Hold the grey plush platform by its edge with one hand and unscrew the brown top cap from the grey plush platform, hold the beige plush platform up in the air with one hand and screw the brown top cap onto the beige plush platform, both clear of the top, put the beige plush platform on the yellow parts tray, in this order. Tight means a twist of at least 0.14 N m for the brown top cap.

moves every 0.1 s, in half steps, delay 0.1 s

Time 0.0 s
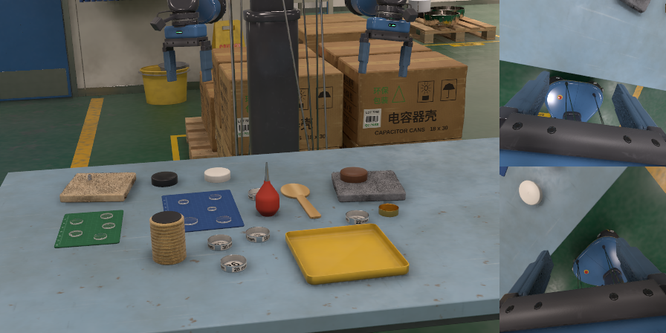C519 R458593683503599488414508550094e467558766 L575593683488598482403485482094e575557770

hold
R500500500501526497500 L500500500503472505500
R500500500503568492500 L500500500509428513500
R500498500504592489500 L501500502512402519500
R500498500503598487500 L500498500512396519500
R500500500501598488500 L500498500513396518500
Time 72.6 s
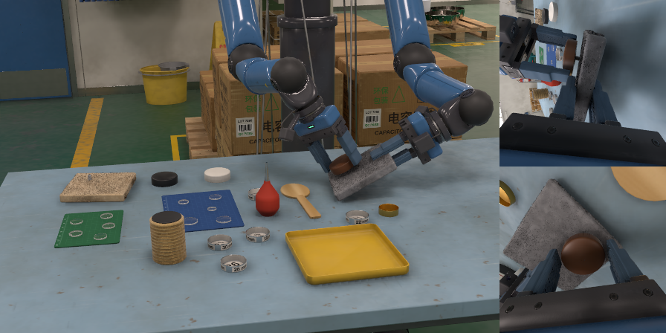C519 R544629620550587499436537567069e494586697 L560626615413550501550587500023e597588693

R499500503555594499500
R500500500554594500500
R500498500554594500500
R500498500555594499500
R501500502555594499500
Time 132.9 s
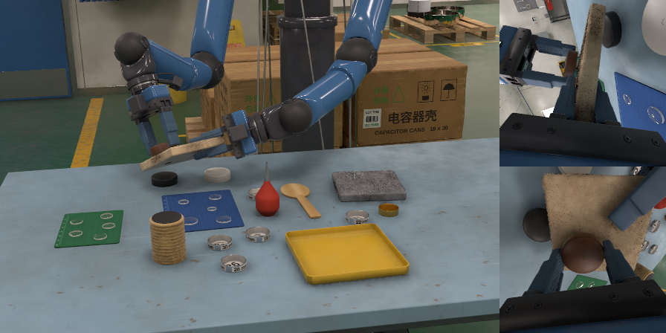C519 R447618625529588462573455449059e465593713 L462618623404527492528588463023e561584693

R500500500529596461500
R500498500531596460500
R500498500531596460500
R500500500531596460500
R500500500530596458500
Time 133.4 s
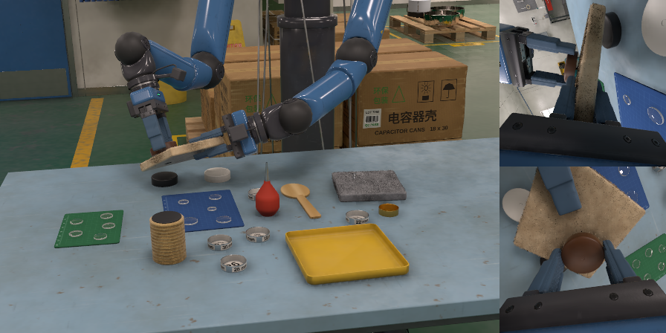C519 R447618625528588462474469409059e465593713 L462618623404527493528588463023e561584693

R500500500530596458500
R500498500531596460500
R500498500531596460500
R501498502531596460500
R501500502529594461500
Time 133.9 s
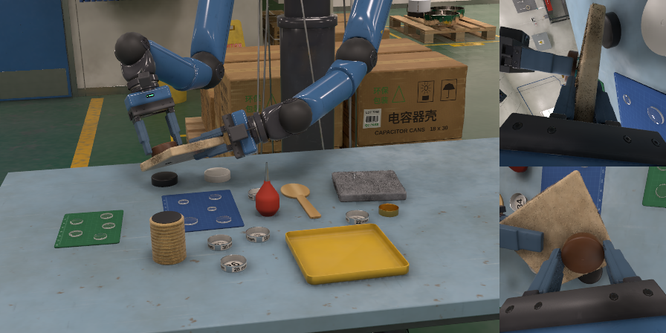C519 R447618624528588462407516467059e465593713 L462618623404528493528588462023e561584693

R503500501520562472500
R500498500508524489500
R500498500
hold
R501500502500500500510
hold
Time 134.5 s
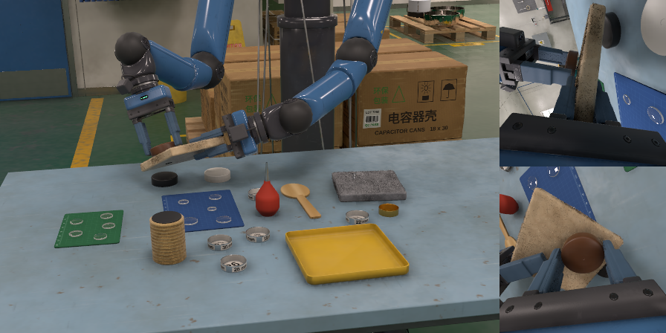C519 R447618624528588462406532506059e465593713 L462618623404528493528588462023e561584693

hold
hold
R500498500498496501500
R500498500489466514500
R500498500478428531500
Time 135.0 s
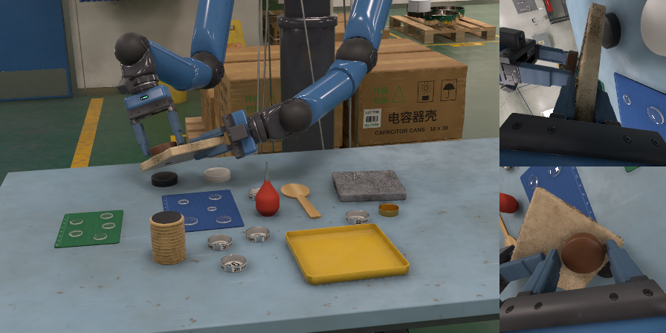C519 R447618624528588462405531501069e465593713 L462618623404528493528588462023e561584693

R501498502471410539500
R501500502469404540500
R501500502469404540500
R500498500470404542500
R500498500470404542500
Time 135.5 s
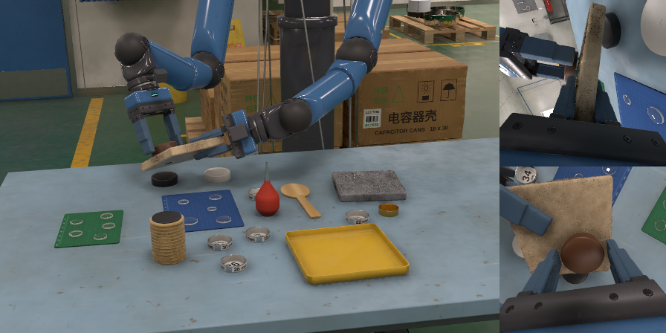C519 R447618624528588462430492429069e466593714 L462618623404528493528588462023e561584693

R500498500469404540500
R501500502469404540500
R501500502470404542500
R500498500470406542500
R500498500470406542500
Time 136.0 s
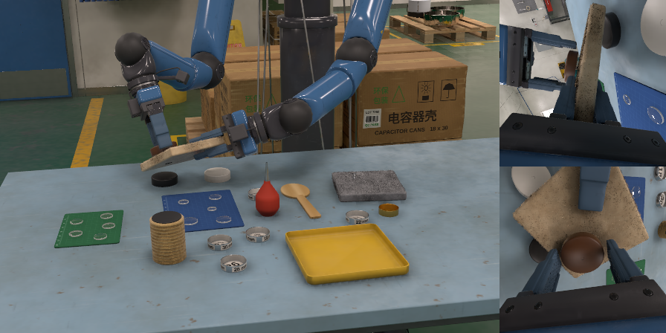C519 R447618624528588462532454417069e466593714 L462618623404528493528588462023e561584693

R500498500470404542500
R501500502471404541500
R501500502471404541500
R500498500470404542500
R500498500469404540500
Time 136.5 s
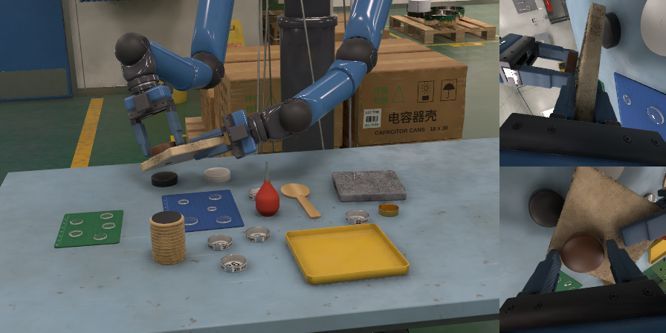C519 R447618624528588462592464484069e466593714 L462618623404528493528588462023e561584693

R501498502469404540500
R501500502470404542500
R500500500470406542500
R500498500470406542500
R501498502470404542500
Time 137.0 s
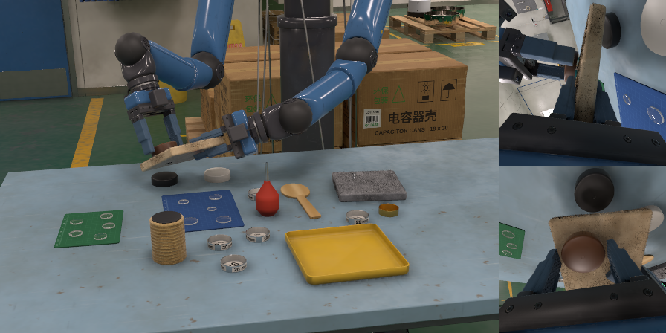C519 R447618624528588462570508571069e466593714 L462618623404528493528588462023e561584693

R501500502470404542500
R500500500470404542500
R500498500470404542500
R502498499470404542500
R501498502471404539500
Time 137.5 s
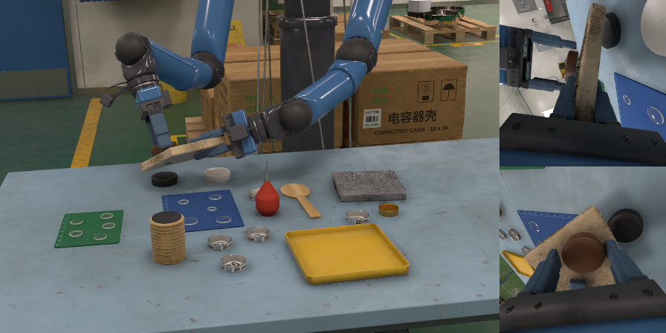C519 R447618624528588462468546583069e466593714 L462618623404528493528588462023e561584693

R501498502471408539500
R500500500480438528500
R501500502492476511500
hold
R500498500500500500460
